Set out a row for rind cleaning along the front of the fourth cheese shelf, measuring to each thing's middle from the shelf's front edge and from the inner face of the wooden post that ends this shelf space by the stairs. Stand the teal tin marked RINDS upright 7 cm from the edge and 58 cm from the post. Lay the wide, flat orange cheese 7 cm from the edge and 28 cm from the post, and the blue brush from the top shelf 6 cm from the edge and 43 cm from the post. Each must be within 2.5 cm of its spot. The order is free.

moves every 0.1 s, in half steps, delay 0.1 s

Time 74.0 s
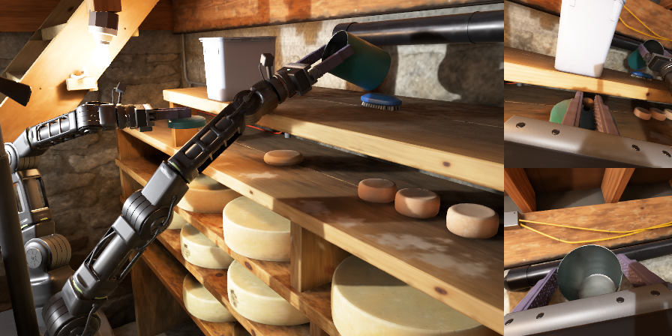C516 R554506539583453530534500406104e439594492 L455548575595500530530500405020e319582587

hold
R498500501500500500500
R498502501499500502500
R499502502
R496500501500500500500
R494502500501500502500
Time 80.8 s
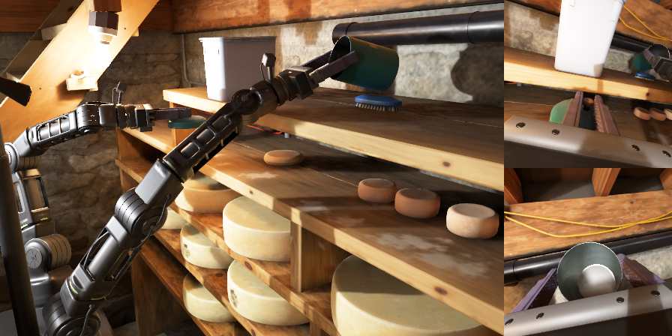C516 R555510531588461527529500404104e435589485 L455549575595500530530500405020e319582587

R465492487498500507500
R461490486498500507500
R461492486497500505500
R466492489499500504500
R472492491499498504500
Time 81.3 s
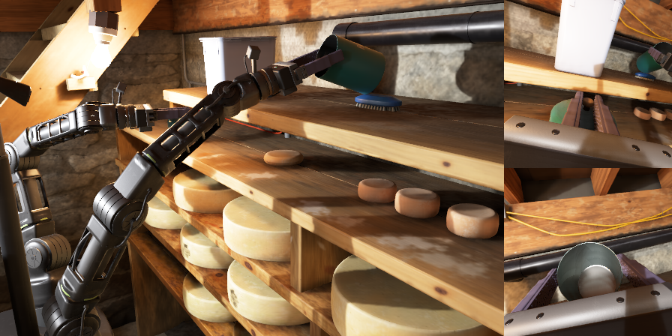C516 R547509528590467528529500404104e428585479 L455548575595500530530500405020e319582587

R480494495
R489496497500500500500
hold
hold
hold
hold
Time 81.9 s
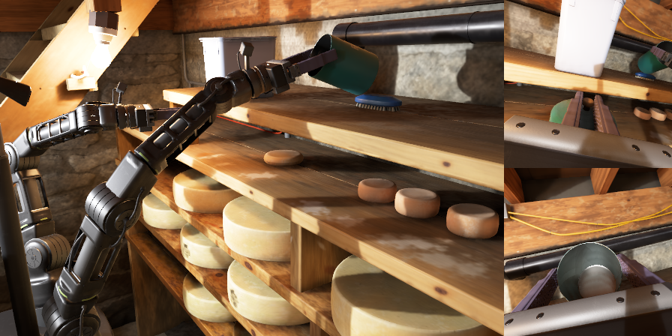C516 R544509527591469528530500405104e425584476 L455549575595500530530500405020e319582587

R507490508501500496500
R518486520502498491500
R524494526503498489500
R522500525504498491500
R516498518502498493500
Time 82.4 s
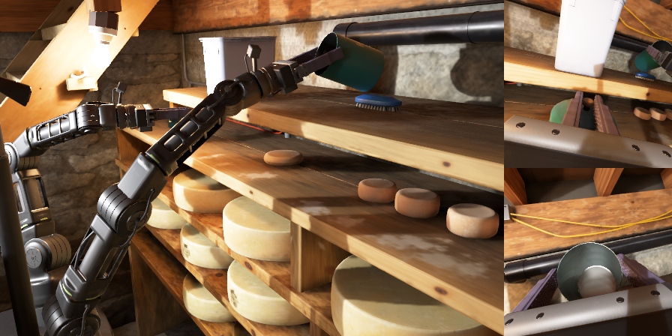C516 R549508532589464529531500405104e431586482 L455549575595500530530500405020e319582587

R513496509
R514494504
R516498504
R511504503501500502500
R505508503499500504500
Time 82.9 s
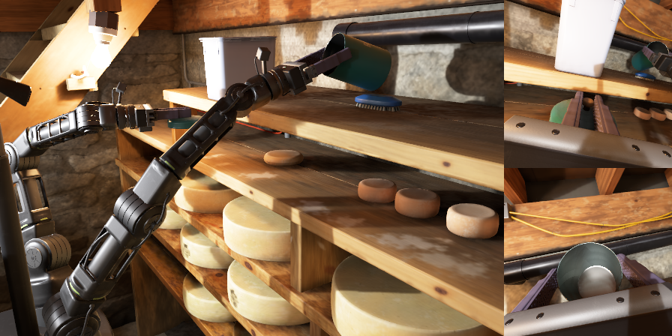C516 R553509534588463529531500405104e436590488 L455549575595500530530500405020e319582587

R500508500499500504500
R500508500499500502500
R500506500499500502500
R500504500
hold
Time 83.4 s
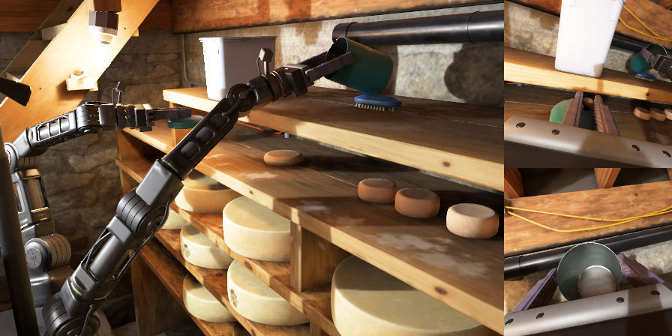C516 R555511535589466530532500405104e437591489 L455548575595500530530500405020e319582587

hold
hold
R493502498499502502500
R491502496
R488500493499500504500
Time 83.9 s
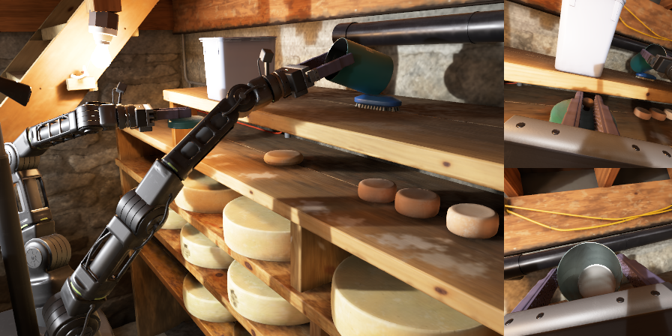C516 R554511535590467529531500405104e437591488 L455549575595500530530500405020e319582587

R483498492499500504500
R476496490497500505500
R472494489498500507500
R466492485498500507500
R464492485496500507500
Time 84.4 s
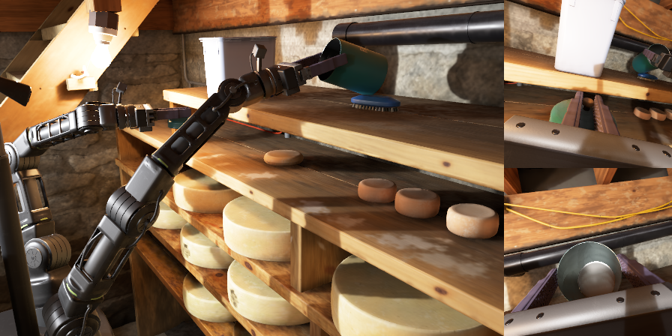C516 R549511532592473530531500405104e431587483 L455549575595500530530500405020e319582587

R464492483496500507500
R469492486498500507500
R474492489500500506500
R481494491499500504500
hold
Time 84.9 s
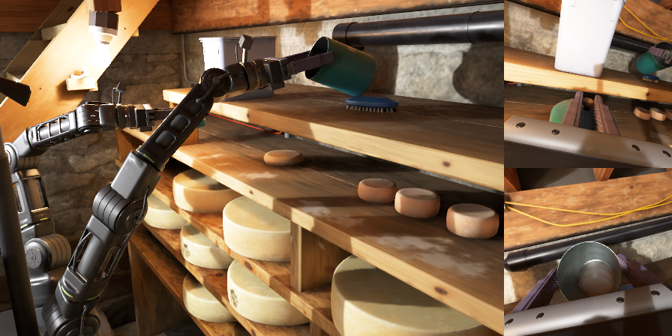C516 R542510529593480531531500405104e427585480 L455549575595500530530500405020e319582587

R495496497
hold
hold
R498486499504500491500
R501476498505500482500
R511476495506502479500
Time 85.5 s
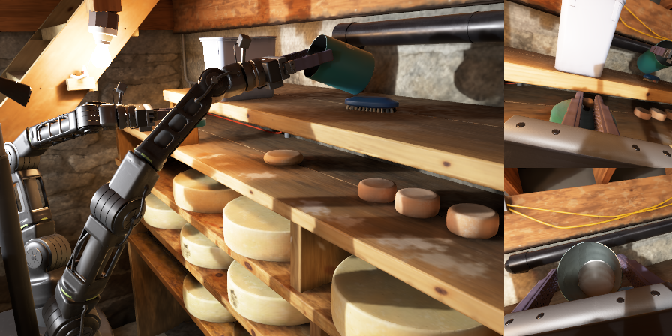C516 R542508528592474530531500405104e427584478 L455549575595500530530500405020e319582587

R521484494505502482500
R527490494506502484500
R531492491506504484500
R529492494506504484500
R529492494504504484500
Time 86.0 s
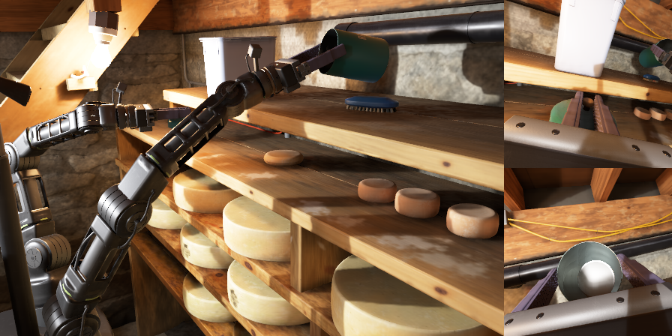C516 R550506527587459526529500404104e431587481 L455549575595500530530500405020e319582587

R527494492504504484500
R521494494504504486500
R508492498
R499494498501500498500
hold
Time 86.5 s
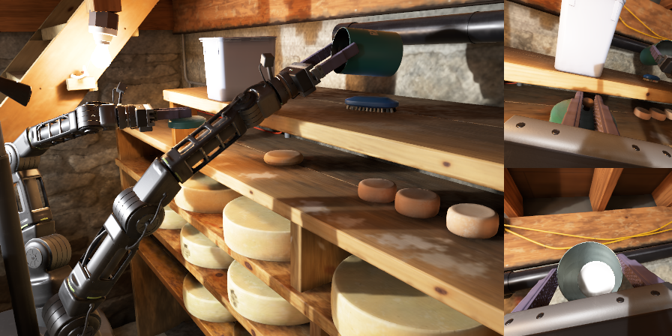C516 R555505526584451523527500404104e435590486 L455549575595500530530500405020e319582587

hold
R495504497498500509500
R491514496495502520500
R486518496492500523500
R485518498492498521500
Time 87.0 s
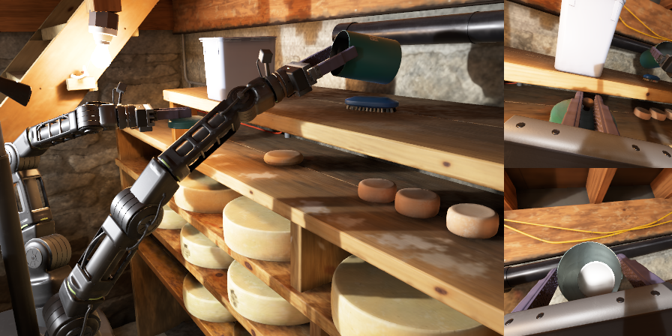C516 R554508525590463524526500403104e435589484 L455549575595500530530500405020e319582587

R491516498494500516500
R496514501497500511500
R499508502
hold
hold
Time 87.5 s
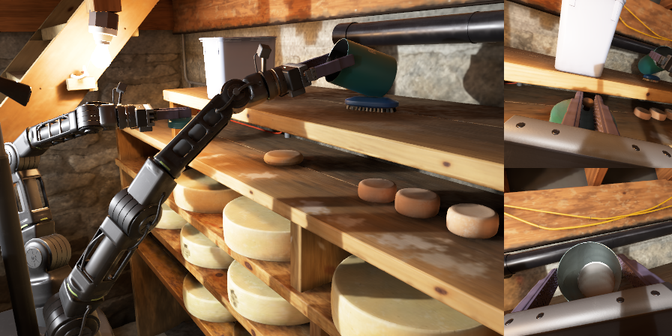C516 R554512526593472526527500404103e434589484 L455549575595500530530500405020e319582587

hold
hold
hold
R496496499500500500509
hold
hold
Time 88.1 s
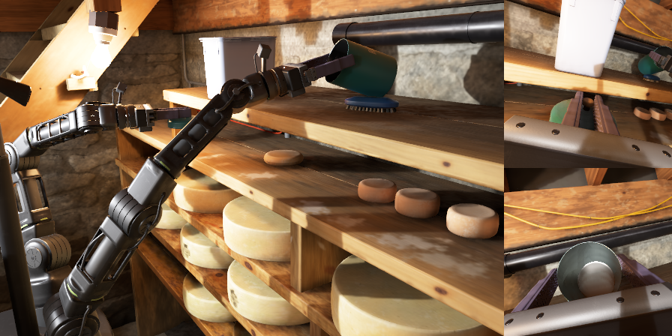C516 R554512525593473526527500404104e434589484 L455549575595500530530500405020e319582587

R496498499500500500500
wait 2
R498496501
R500494500501500496500
R504494501502500493500
R504492501502500491500
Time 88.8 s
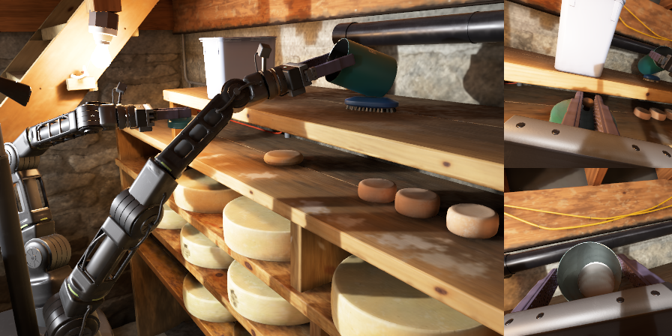C516 R554511526592471526527500404104e435589484 L455549575595500530530500405020e319582587

R507492502502502491500
R507492502504502491500
R507490502503500489500
R504490501503500489500
R502492499502500491500
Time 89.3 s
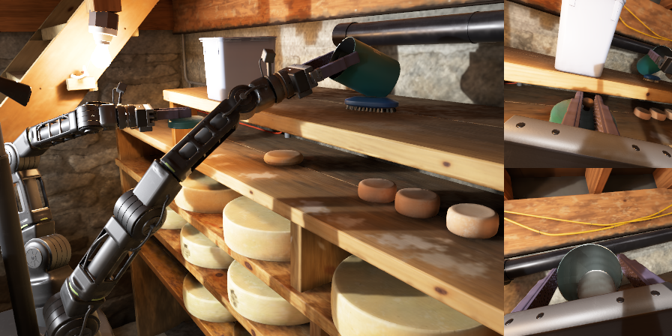C516 R557510526590464525527500404104e437591485 L455549575595500530530500405020e319582587

R501494502
R500496500501500498500
R498496501
hold
hold
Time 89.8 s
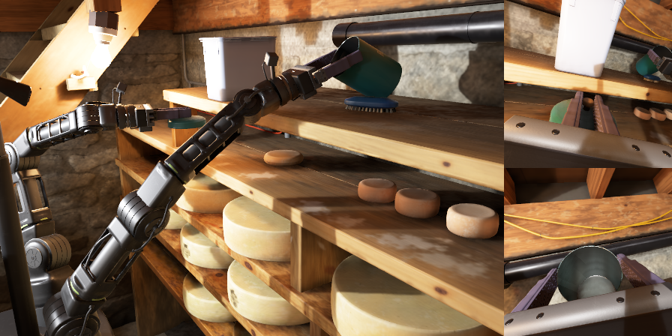C516 R558509527588460524527500404104e438592487 L455549575595500530530500405020e319582587

hold
hold
R496498499500500500490
hold
hold
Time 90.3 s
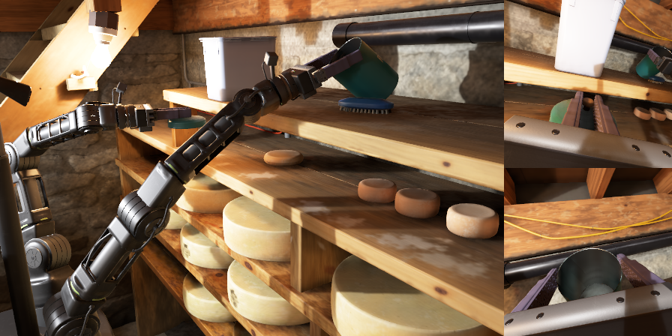C516 R558509527588460524527500404104e438592486 L455549575595500530530500405020e319582587

hold
hold
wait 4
R496492487500502500500
R495490474
R490490465499502502500
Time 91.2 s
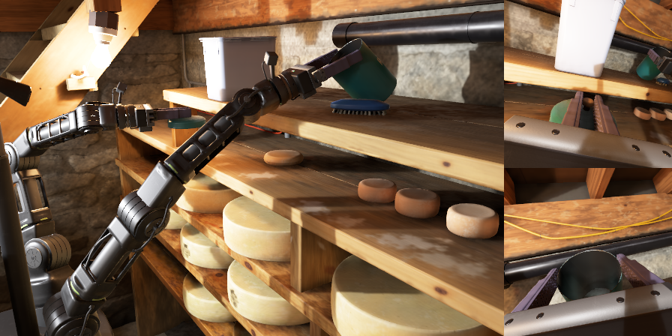C516 R558509525589461524526500403103e438592486 L455549575595500530530500405020e319582587

R482490461499504504500
R470492463498504507500
R462492461498506507500
R455492461498506507500
R456494465498504509500
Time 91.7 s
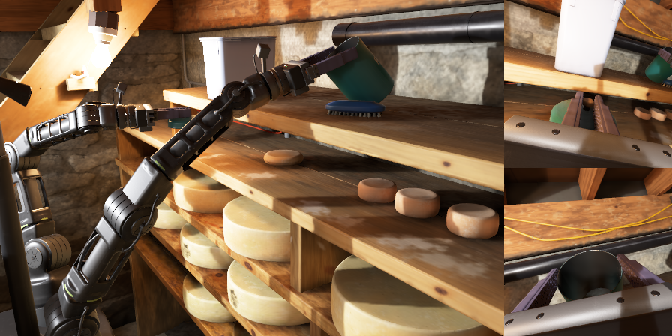C516 R552507515592466521522500402103e429585476 L455548575595500530530500405020e319582587

R458494464498504509500
R461494468498504507500
R465494473497504505500
R473494479499502504500
R484494488
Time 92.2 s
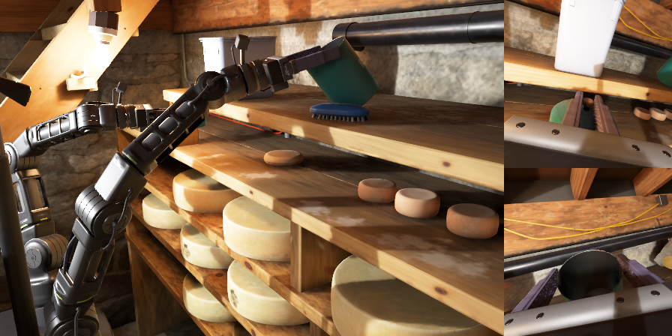C516 R543507506595474518519500402103e421582470 L455549575595500530530500405020e319582587

R493496496
hold
hold
R484490530501496502500
R465482560499490504500
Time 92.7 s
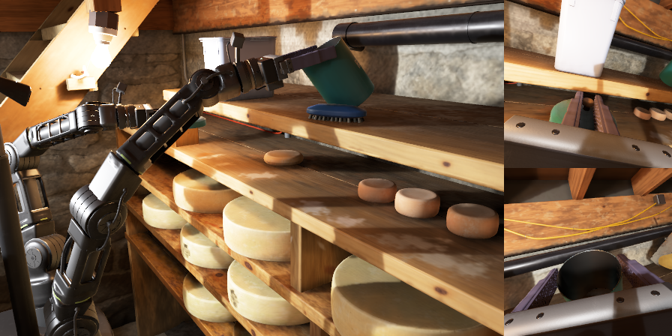C516 R540506507595476519520500402103e420582470 L455548575595500530530500405020e319582587

R448478578498486507500
R431478578496484509500
R414484554496484509500
R397488524498486509500
R389492499496488509500
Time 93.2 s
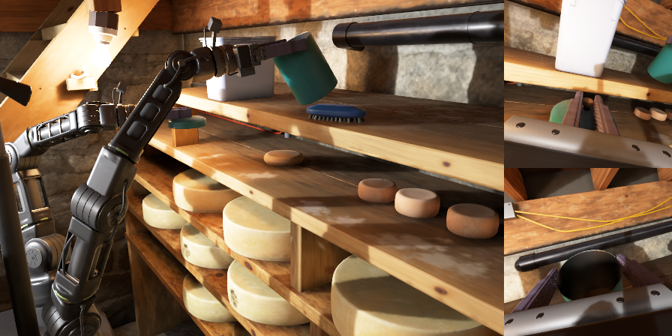C516 R523503523594484531531500405103e419581474 L455549576595500530530500405020e319582587

R388496489496490509500
R392500486496490509500
R392502488496490509500
R393510490495490512500
R398524494494490514500
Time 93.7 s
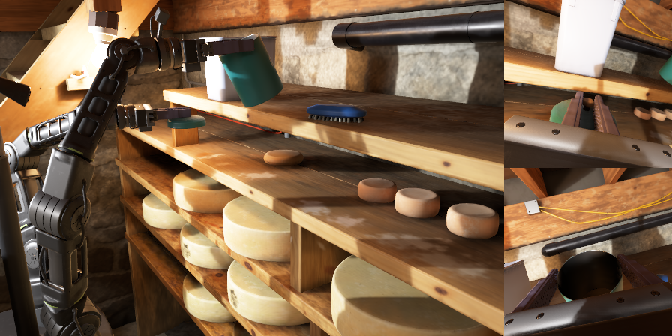C516 R490503519591496541541500409103e401579459 L455548575595500530530500405020e319582587

R418554505490492517500
R444582516489492520500
R476600526489492520500
R498606530489494520500
R509608531489496520500
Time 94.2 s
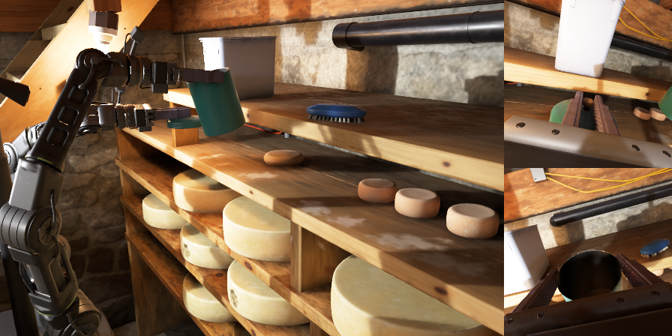C516 R478523523587513547547500412103e393582451 L455548575595500530530500405020e319582587

R509608531489496520500
R509606531489494520500
R513602532489494520500
R528588538490496515500
R544570545493498512500
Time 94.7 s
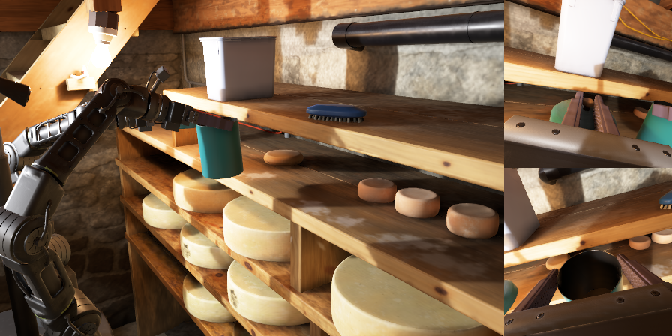C516 R483554533580535548551500414103e391584446 L455548575595500530530500405020e319582587

R558546550496498507500
R567524551
R570510548498500501500
R570504546500500500500
R559502539
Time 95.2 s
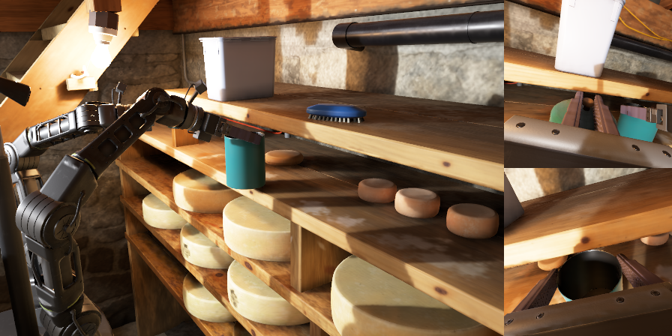C516 R499562545578540548552500415103e400580456 L455548575595500530530500405020e319582587

R546502530
R528504519
R513508509500500500510
R502506501
hold
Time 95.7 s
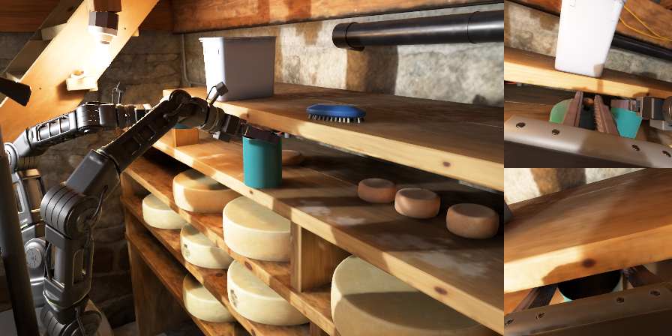C516 R509564552578540548552500415103e408579464 L455549575595500530530500405020e319582587

R496496499
hold
hold
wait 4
R500500500
hold
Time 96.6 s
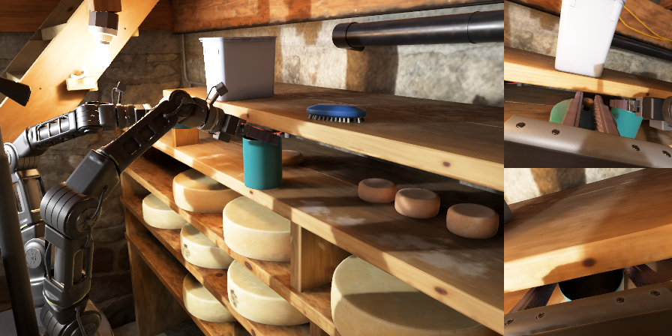C516 R509564552578539548552500415110e408579464 L455548575595500530530500405020e319582587

hold
R498500499
hold
R499502498501500498500
R504514501507500490500
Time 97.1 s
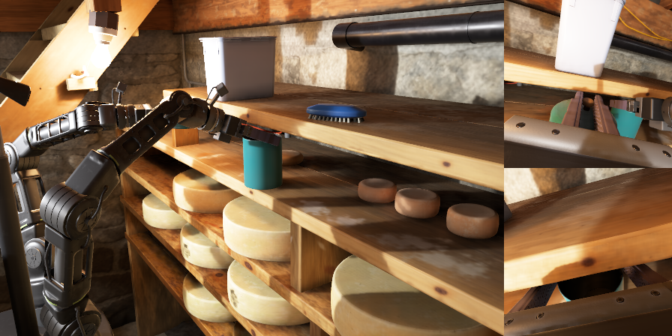C516 R509564552578539548552500415110e408579463 L455548575595500530530500405020e319582587

R507528502513502480500
R505538503514502475500
R505538503516500475500
R504534505514498477500
R503530503513500480500
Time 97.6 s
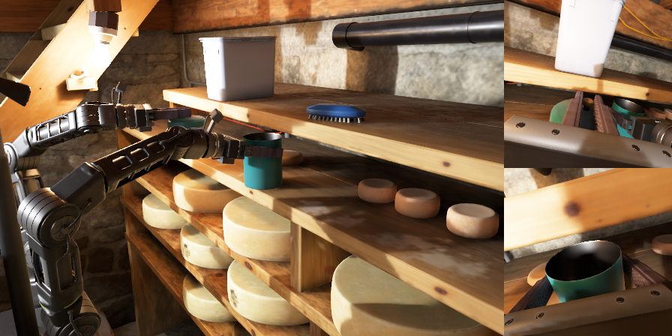C516 R511574553585515551552500414110e399580456 L455548575595500530530500405020e319582587

R503528503511500482500
R501528504508500485500
R501522504506500486500
R499510502506498492500
R498500501503498497500
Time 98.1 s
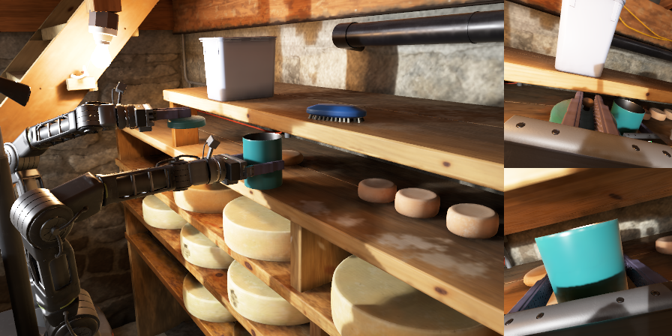C516 R512581554585501552552500415110e397580455 L455548575595500530530500405020e319582587

hold
R498496501500500500460
R498496501500500500460
R498498501500500500460
hold
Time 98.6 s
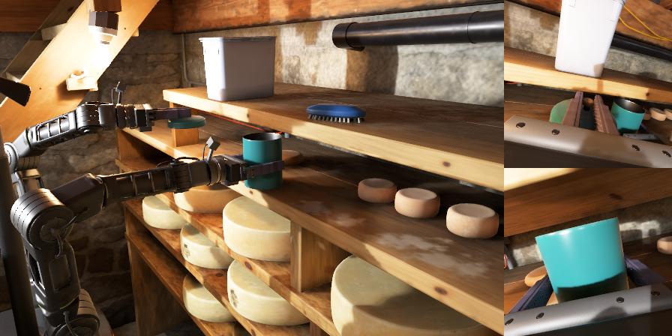C516 R512580554585500552552500415110e397580455 L455548575595500530530500405020e319582587

hold
R498500501500500500490
R498500501500500500490
R498500501500500500490
R498498499
R496494499
R495490497
R495490497
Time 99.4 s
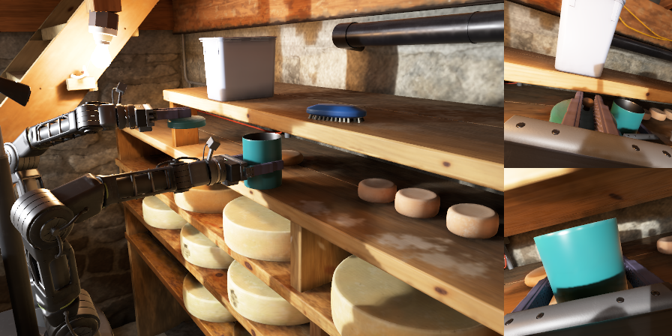C516 R512580554585500552552500415103e397580455 L455549575595500530530500405020e319582587

hold
hold
R476498488 L503500495500504500500
R448498480500496500500 L507500490500506500500
R423496487500486500500 L508498483500508500500
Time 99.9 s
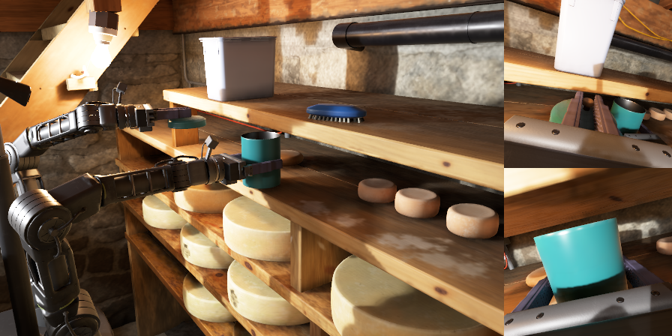C516 R508579552585500553553500415103e392581452 L456549575596500528528500404020e320582587

R413496502500476500500 L511496482500508500500
R418498520500470500500 L513498482499510498500
R430500531500466500500 L515500481499510498500
R438500539500464500500 L518500482500510500500
R443498542500466500500 L517500480500510500500
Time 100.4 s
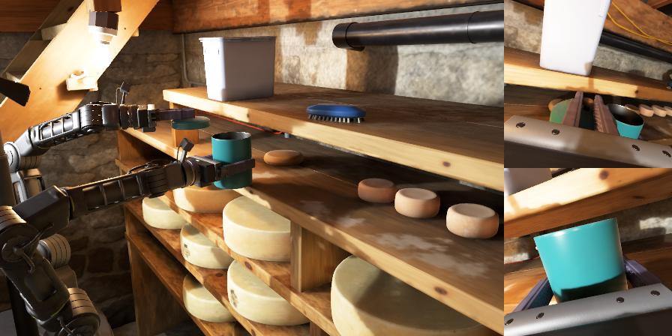C516 R487579555569499572572500431103e386587441 L460548570598500520520500402020e322581587

R445498541500466500500 L513500482500510500500
R443498540500466500500 L512498484500510500500
R443498540500466500500 L512498484500508500500
R444498537500468500500 L511500486500508500500
R451498531500472500500 L510502491
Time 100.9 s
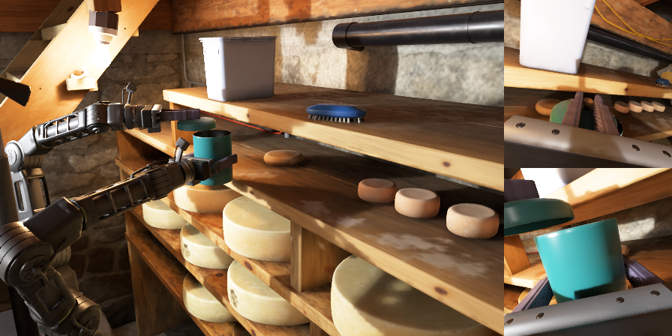C516 R472579566543500590590500457103e397591435 L464549565599500512512500401020e324580587

R463498523500480500500 L507502496500504500500
R481498512500488500500 L505502496
L504504501
L502502499
R498498501
